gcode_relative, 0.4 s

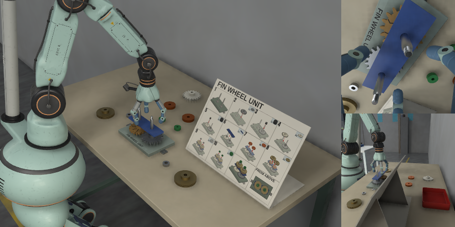R 306 -134 949, -1 0 -100, 100 0 -1, 91, tips 0 -54 146, 46 27 147, -47 27 146. Base. Camera -530 -1317 1883, 53 66 -54, 78 -62 1

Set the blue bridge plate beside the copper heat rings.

G91 G1 X0.0 Y0.1 Z-9.5 A0.0 B0.0 C0.0 S71.3
M100 (thumb) 0.0 12.2 0.0
M100 (index) -11.8 -6.6 0.1
M100 (middle) 11.6 -6.6 0.2
